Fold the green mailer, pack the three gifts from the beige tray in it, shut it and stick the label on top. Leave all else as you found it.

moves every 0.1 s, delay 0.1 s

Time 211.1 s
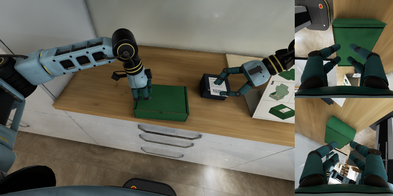C554 R565595335433574505531534411027t519478631i519522631m481522631r481478631e617550256 L492605335526597499510498599018t519519630i519485629m481485629r481516629e406560310 E510554

L474490518501500487500t500488496i500518493m500518493r500482493
L474490522499500486500t500499500i500502500m500502500r500498500
L472489527496500484500t500492498i500511496m500511496r500489496
L471488531494500482500t500504503i500494504m500497503r500504503
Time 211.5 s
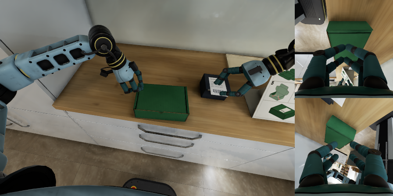C554 R565594335433574505531534411027t519478631i519522631m481522631r481478631e617550257 L484602342541591501509495599000t519510628i519497626m481494627r481506627e396561303 E510554

L476490528494501484500t500491497i500512495m500514494r500486494
L485494517t500503503i500491505m500494504r500506504
L494497506499500496500t500495498i500506498m500508497r500492497
Lt500503502i500491504m500493503r500506503
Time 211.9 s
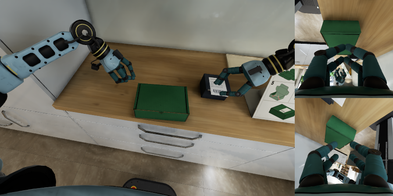C554 R565594335433574505531533411027t519478631i519522631m481522631r481478631e618550256 L476598351557582495509500600000t519509629i519497627m481494628r481507628e392562299 E510554

hold
Lm500494502
hold
hold
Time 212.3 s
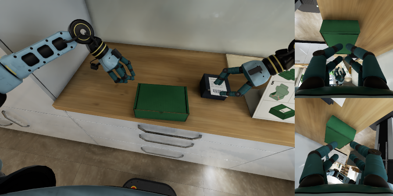C554 R565594335433574505531534411027t519478631i519522631m481522631r481478631e617549257 L476598351557582495509500600006t519512631i519489631m481489631r481511631e391562299 E510554

hold
L501499499
hold
hold
hold
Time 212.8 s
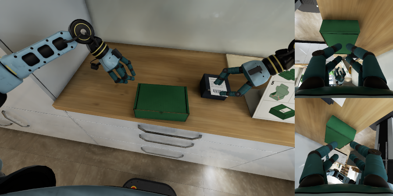C554 R565594335433574505531533411027t519478631i519522631m481522631r481478631e617550257 L476598351557582495509500600008t519512631i519488631m481488631r481512631e392562299 E510554

hold
R497499500501500501500
R492500503505500503500
R484500507510501507500
R476499512515502511500
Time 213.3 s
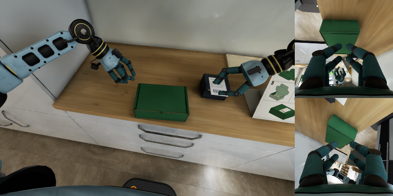C554 R563595336432573507530537412027t519478631i519522631m481522631r481478631e617550256 L476598351557582495509500600008t519512631i519488631m481488631r481512631e392562299 E510554

R469497517521504514500e502509496
R466494520526507516500e503510492
R466491522529511517500
R471488523531516517500
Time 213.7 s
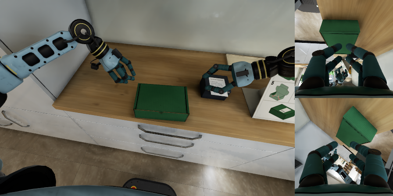C554 R553593342422557527518562423028t519478631i519522631m481522631r481478631e618553255 L476598351557582495509500600008t519512631i519488631m481488631r481512631e392562299 E510554

R481487524531522515500
R493488522529528511500
R506493517526533506500
R518500510520537500500e503513482
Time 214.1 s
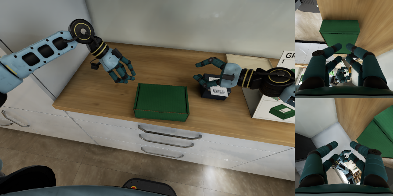C554 R547588352427529562490585449028t519478631i519522631m481522631r481478631e619558250 L476598351557582495509500600008t519512631i519488631m481488631r481512631e392562299 E510554

R529509502514539495500e503510482
R538520493505540489500e502510483
R541526483499538485500e502510483
R542529474494534483500e502506484
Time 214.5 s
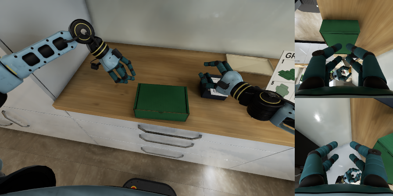C554 R557592353464520591478593471028t519478631i519522631m481522631r481478631e621562243 L476598352557582495509500600008t519512631i519488631m481488631r481512631e392562299 E510554

R539531468490530482500e501504488
R535529465488525482500e501503489
R528525466487520484500e500504492
R522519470488515487500 L500500499
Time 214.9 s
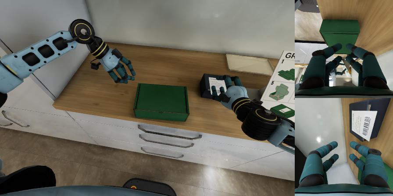C554 R571602343501534594487593467028t519478631i519522631m481522631r481478631e621564238 L476598352557582495509500600008t519512631i519488631m481488631r481512631e392562299 E510554

R515512478491510491500
R508506487
hold
R501501498499501499500
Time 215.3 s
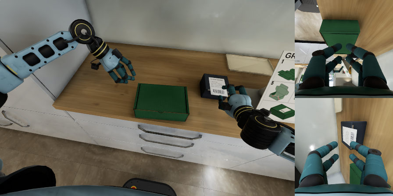C554 R577607336515542590492591459028t519478631i519522631m481522631r481478631e622564236 L476598352557582495509500600008t519512631i519488631m481488631r481512631e392562300 E510554

hold
hold
R499502499
R500516499
R500531501t500501500m500498500r500501500
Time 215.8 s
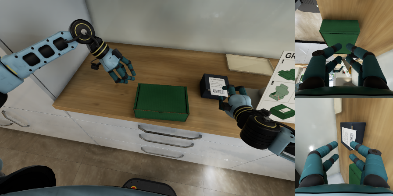C554 R577607336516542589492591458028t519478631i519522631m481522631r481478631e621564236 L476598352557582495509500600008t519512631i519488631m481488631r481512631e392562300 E510554

R502539509t500504499i500494499m500493498r500507498
R504537517t500502500i500498500m500498500r500502500
R504525521t500504499i500494499m500494498r500506498
R503513519t500499500i500501500m500501500r500499500
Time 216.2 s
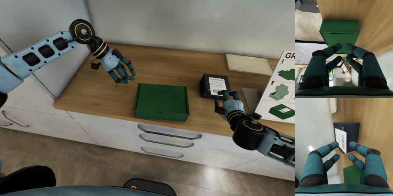C554 R577618339516542589492591459022t519481631i519519630m481518631r481482630e620570239 L476598352557582495509500600008t519512631i519488631m481488631r481512631e392562300 E510554

R503504517t500500501i500501501r500499501
R502500515t500499501
R502499510m500502501
hold
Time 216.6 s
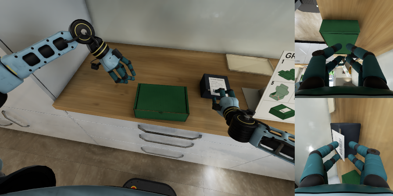C554 R579622346516542589492591458023t519480631i519519631m481518630r481481631e618573243 L476598352557582495509500600008t519512631i519488631m481488631r481512631e392562299 E510554

hold
Rt500506500i500495500m500495500r500506500
R500500499m500495500
Rt500506500i500494500m500495500r500506500
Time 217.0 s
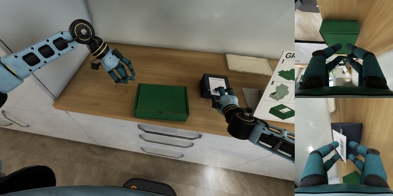C554 R579622347516542589492591458021t519482631i519519631m481519631r481481631e618573244 L476598352557582495509500600008t519512631i519488631m481488631r481512631e392562299 E510554

Rt500506500i500494500m500495500r500506500
Rt500506500i500495500m500495500r500506500
Rt500506500i500494500m500495500r500506500
Rt500506500i500494500m500495500r500506500
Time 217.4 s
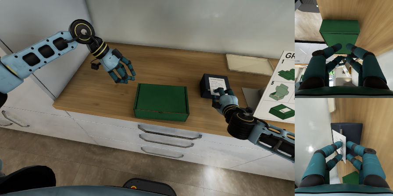C554 R579622348516542589492591458006t519490631i519512631m481513631r481489631e618573244 L476598352557582495509500600008t519512631i519488631m481488631r481512631e392562299 E510554

Ri500494500m500495500r500505500
Rt500501500i500495500m500495500r500502500
Rt500504498i500495498m500496499r500505498
Rt500509496i500488494m500490495r500512494
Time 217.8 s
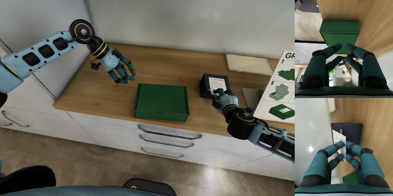C554 R579622348516542589492591458000t519493632i519508632m481509632r481493632e618573244 L476598352557582495509500600008t519512631i519488631m481488631r481512631e392562300 E510554

Rt500514493i500482490m500484491r500519490
Rt500515493i500481489m500482490r500520489
hold
Rt500513493
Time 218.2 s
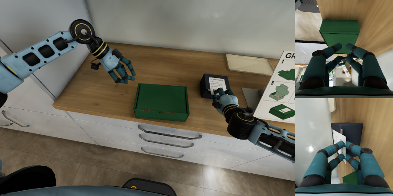C554 R579622348516542589492591459000t519495631i519507631m481507631r481494631e618573244 L476598352557582495509500600008t519512631i519488631m481488631r481512631e392562299 E510554

R499496494
R498488487
R497480481498499500500
R496472479497499500500
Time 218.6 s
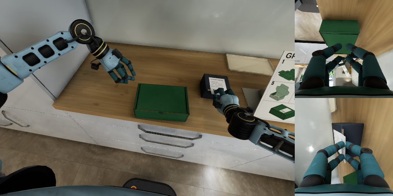C554 R579621347516542589493591459000t519495631i519506631m481507631r481495631e618572243 L476598351557582495509500600008t519512631i519488631m481488631r481512631e392562299 E510554

R497468484497500500500
R498468489496500501500
R498468491495500501500
R498468491495500501500
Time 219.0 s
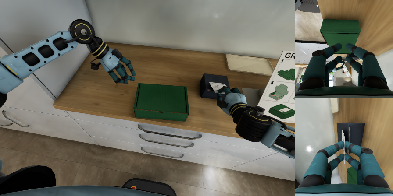C553 R578611341516545588492589455000t519495631i519506631m481506630r481495631e621566240 L476598352557582495509499600008t519512631i519488631m481488631r481512631e392563300 E510554

R497467489495500501500
R498467488495500501500
R498473490
R499484494498500500500
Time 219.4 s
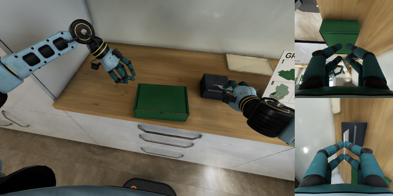C554 R577600337515551585491586450000t519495631i519506631m481506630r481495631e622561236 L476598352557582495509500600008t519512631i519488631m481488631r481512631e392562299 E510554

R499493498499500500500
hold
hold
hold
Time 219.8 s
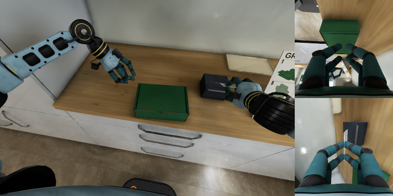C554 R577596336515553584491585448000t519495631i519506631m481506630r481495631e622559236 L476598352557582495509500600008t519512631i519488631m481488631r481512631e392562300 E510554

R478499500500499500500
R457499502499499500500
R441498503499498500500
R437498504498498500500e477524560
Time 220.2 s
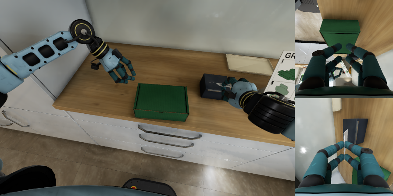C554 R571596337514553583491585447000t519495631i519506631m481506630r481495631e621562242 L476598352557582495509500600008t519512631i519488631m481488631r481512631e392562300 E510554

R436497503498498500500
R436497503499498500500
R436497502499498500500
R436498502499497500500
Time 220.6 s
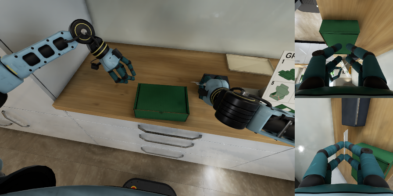C554 R549595338512555583492583445000t519495631i519506631m481506630r481495631e612571262 L476598352557582495509500600008t519512631i519488631m481488631r481512631e392562299 E510554

R436499503499497501500
R438501503499497501500
R443508501
R451515500499498500500
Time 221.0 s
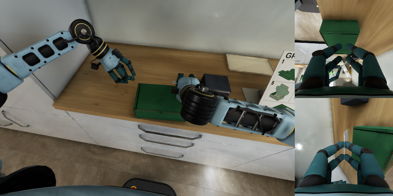C554 R527595340510556582494583444000t519495631i519506631m481506630r481495631e595576279 L476598351557582495509500600008t519512631i519488631m481488631r481512631e392562299 E510554

R468520498
R485521497
R496520493498499501500
R500518490496499501500 L505500498500500501500
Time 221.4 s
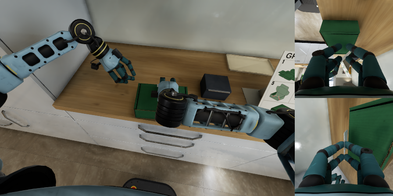C554 R514601340509557582495582443000t519495631i519506631m481506630r481495631e584580285 L477598351557582495509500600008t519512631i519488631m481488631r481512631e393562299 E510554

R500517487493500501500t500511495i500481490 L520503499501500508500e518495516
R500516486492500501500 L537506500501500516500
R500517487492500501500 L550509500502500522500
R501518489493500501500 L555510501503500524500
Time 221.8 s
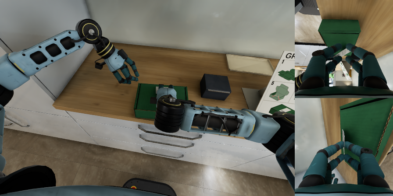C554 R513608336508562578494578438000t519495631i519506631m481506630r481495631e584582284 L482599352551586495509500600008t519512631i519488631m481488631r481512631e398561304 E510554

R501519491493500501500 L556510500503500524500
R500518492493500501500 L555511500503500524500
R500513494 L554514499503500524500
L551519499503500523500
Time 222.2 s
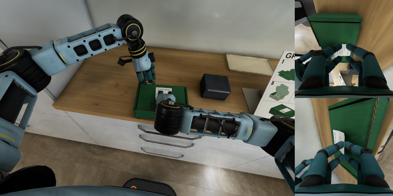C554 R513614333508569572493572431000t519495631i519506631m481506630r481495631e583585282 L500604352524597497509501600008t519512631i519488631m481488631r481512631e420558315 E510554

L539528497503500518500
L526536496503500511500
L512533496
L504525498502500502500
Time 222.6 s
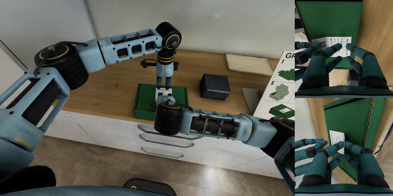C554 R513616332507570571493571430000t519495631i519506631m481506630r481495631e583585282 L513613352502600499510501600008t519512631i519488631m481488631r481512631e444557317 E510554

L500517499
L499513499
L499509499
hold
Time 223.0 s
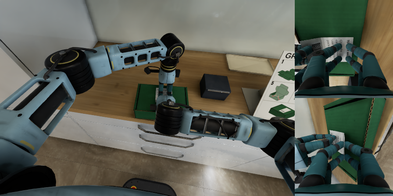C554 R513616333507570571493571430000t519495631i519506631m481506630r481495631e584585282 L515619352500600500510500600008t519512631i519488631m481488631r481512631e447560317 E510554

hold
Rt500509496i500486492m500487493r500514492
Rt500503499i500495498m500496498r500505498 Lr500501501
Rt500499500i500501500m500501500r500499500
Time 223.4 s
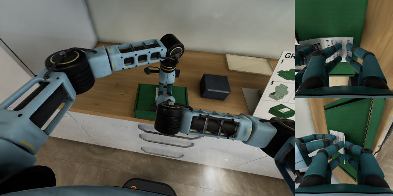C553 R513616333507570571493571430000t519495631i519506631m481506630r481495631e584585282 L515619353500600501510499600008t519512630i519488631m481488631r481512631e447560318 E510554

Rt500497500i500503500m500503500r500497500 Lt499501501
Rt500495500i500505500m500505500r500495500 Li500499500r500502501
Rt500489500i500510500m500509500r500490500
Rt500492500i500510500m500507500r500492500 Lt500502501
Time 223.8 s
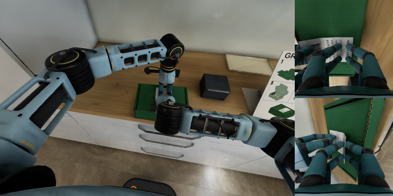C553 R513616333507570571493571430000t519492631i519509631m481510631r481492631e584585282 L515619353500600501510499600008t519512631i519488631m481488631r481512631e447560318 E510554

Ri500509500m500504500
Ri500506500
Lr500503502
R500500498 Lt499503502
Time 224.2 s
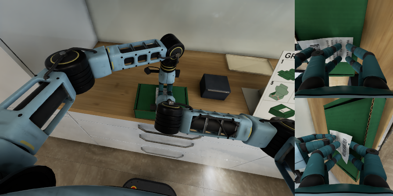C554 R513616333507570571493571430018t519484631i519518631m481516631r481485631e584585282 L515619353500600501510499600008t519512630i519487631m481487631r481512630e447560318 E510554

R500500495
R499499491i500501500
R499499488i500500499 L499508498r500504502
R499499485i500501500 Lt500504502
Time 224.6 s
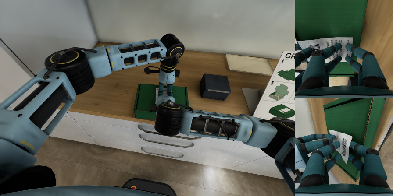C554 R513616332507570571493571430018t519484631i519518631m481516631r481484631e584586282 L515619353500600501510499600008t519511631i519487631m481487631r481511631e447560317 E510554

R499499487i500497500 Lt500505502i500501500r500505502
R501498489499500500500
R511488494495499502500i500497500
R525478500491497505500
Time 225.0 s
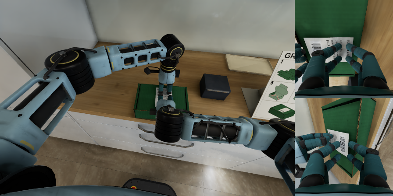C553 R513616328507570571493571430017t519484631i519517631m481516631r481484631e584586282 L515619353500600502510498600008t518512631i519487631m481487631r481512631e447560318 E510554

R541477507488495507500
R551482512488494509500
R556487516491493510500 Lr500505502
R558489517494493510500 Lt500505502
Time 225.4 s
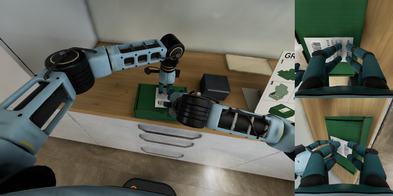C553 R524609329498579562492561421015t519484631i519516631m481516631r481484631e597581276 L515619353500600502510498600008t518512631i519488631m481487631r481512631e447560318 E510554

R559491518497492510500
R559493518499493511500
R558494518502493511500
R555494517503493510500
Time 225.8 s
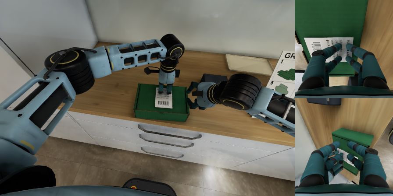C553 R544606335483581556492556417015t519484631i519516631m481516631r481484631e613572258 L515619353500600502509498600008t518512631i519488631m481487631r481512631e447560318 E510554

R539495512503495507500
R521497507
Lr500505502
hold
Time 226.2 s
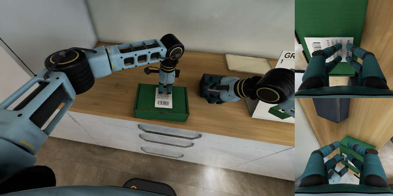C553 R558604339471577557492557418015t519484631i519516631m481516631r481484631e619566247 L515619353500600502509498600008t518512631i519488631m481487631r481512631e446560318 E510554

R499500500
hold
L500507496r500506502
L500505490
L500504483
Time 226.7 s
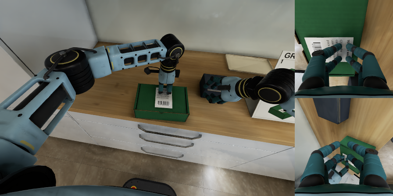C553 R559604339471577557492557419015t519484631i519516631m481516631r481484631e619566246 L515619353500600502509498600009t519513631i519488631m481487631r481513631e447560318 E510554

L499504479
L499505476t500499500r500500501
L497505475t500497499r500497500
L496505475t500496498r500496499
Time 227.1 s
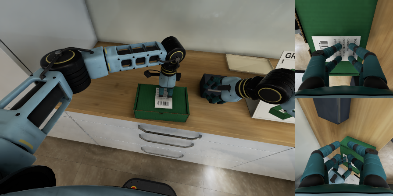C554 R559605339471577557492557418015t519484631i519516631m481516631r481484631e619566245 L515619347500600502509498600014t519519633i519488631m481488631r481519633e443560317 E510554

L496505476t500496498i500499500r500494498
L496504476t500497499r500492498
L496504476r500491498
L496500480r500492499
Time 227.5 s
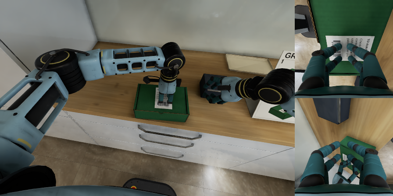C554 R559605339471577557492557418015t519484631i519516631m481516631r481484631e619566245 L514619339500600502509498600010t519514631i519488631m481488631r481517632e440560318 E510554

L497493487r500494499
L498487494
L499483498r500501500
L488480500500501497500t500502500i500498500m500497500r500505500
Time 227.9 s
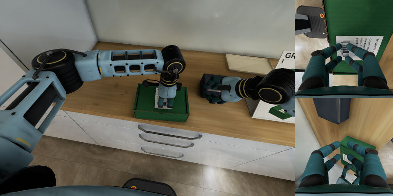C554 R558604339471577557492557418015t519484631i519516631m481516631r481484631e619566245 L513618334500600501510499600010t519513631i519487631m481488631r481510631e438560318 E510554

L470476501503501491500
L452473504505501486500t500504500i500496500m500495500r500506500
L442471504506501483500
L439472505506502483500t500505500i500495500m500495500r500506500
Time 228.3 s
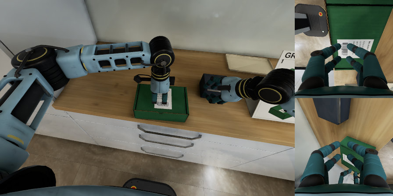C554 R558605338471577557492557418015t519484631i519516631m481516631r481484631e619566245 L506610335508600504510495599014t519515631i519485631m481485631r481514631e425557317 E510554

L439473505505502484500
L440476505505501485500t500505500i500495500m500495500r500505500
L439481505503501487500i500496500r500504500
L439486506502501489500t500505500i500495500m500495500r500505500
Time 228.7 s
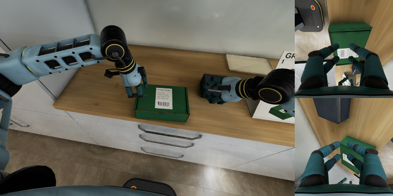C554 R559604339471577557492557418015t519484631i519516631m481516631r481484631e620566245 L486600337529595510510486599023t519520631i519480631m481480631r481520631e399557306 E510554

L439490507501501491500i500496500
L440493508501501493500t500505500i500495500m500495500r500505500
L441495508500501494500t500503500i500496500
L452497506500501496500
